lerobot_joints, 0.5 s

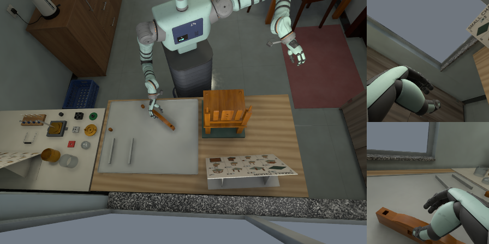R joints -15 13 6 129 19 -76 97, 385 -345 872, 54 30 -79, 48 -88 0, 41, tips 12 12 105, 18 65 105, 3 66 105. L joints 51 101 -41 116 64 -66 79, 521 440 1163, 38 24 -90, -90 -16 -42, 23, tips 13 -22 105, 17 -57 105, 4 -57 105. Torso joints 293. Base. Camera 979 -224 2007, -39 1 -92, 32 94 -12
{"right_j1.pos": -14.5, "right_j2.pos": 13.2, "right_j3.pos": 6.0, "right_j4.pos": 129.5, "right_j5.pos": 18.5, "right_j6.pos": -75.7, "right_j7.pos": 96.8, "right_grip.pos": 50, "right_thumb_x.pos": 12.2, "right_thumb_y.pos": 12.5, "right_thumb_z.pos": 104.8, "right_index_x.pos": 18.0, "right_index_y.pos": 65.3, "right_index_z.pos": 105.4, "right_middle_x.pos": 3.2, "right_middle_y.pos": 65.8, "right_middle_z.pos": 105.3, "left_j1.pos": 51.1, "left_j2.pos": 100.6, "left_j3.pos": -40.7, "left_j4.pos": 116.5, "left_j5.pos": 64.0, "left_j6.pos": -65.5, "left_j7.pos": 79.2, "left_grip.pos": 28, "left_thumb_x.pos": 13.1, "left_thumb_y.pos": -21.7, "left_thumb_z.pos": 104.6, "left_index_x.pos": 17.3, "left_index_y.pos": -56.8, "left_index_z.pos": 105.4, "left_middle_x.pos": 3.9, "left_middle_y.pos": -57.3, "left_middle_z.pos": 105.1, "t1.pos": 293.1, "forward.pos": 0.0, "left.pos": 0.0, "turn_left.pos": 0.0}

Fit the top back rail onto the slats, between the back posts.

{"right_j1.pos": -16.0, "right_j2.pos": 12.7, "right_j3.pos": 4.3, "right_j4.pos": 123.7, "right_j5.pos": 13.5, "right_j6.pos": -66.8, "right_j7.pos": 95.5, "right_grip.pos": 50, "right_thumb_x.pos": 12.2, "right_thumb_y.pos": 12.7, "right_thumb_z.pos": 104.8, "right_index_x.pos": 17.9, "right_index_y.pos": 65.9, "right_index_z.pos": 105.3, "right_middle_x.pos": 3.3, "right_middle_y.pos": 66.4, "right_middle_z.pos": 105.3, "left_j1.pos": 51.1, "left_j2.pos": 100.6, "left_j3.pos": -40.7, "left_j4.pos": 116.5, "left_j5.pos": 64.0, "left_j6.pos": -65.5, "left_j7.pos": 79.2, "left_grip.pos": 28, "left_thumb_x.pos": 13.2, "left_thumb_y.pos": -21.5, "left_thumb_z.pos": 104.7, "left_index_x.pos": 17.3, "left_index_y.pos": -56.8, "left_index_z.pos": 105.3, "left_middle_x.pos": 3.9, "left_middle_y.pos": -57.4, "left_middle_z.pos": 105.1, "t1.pos": 293.1, "forward.pos": 0.0, "left.pos": 0.0, "turn_left.pos": 0.0}
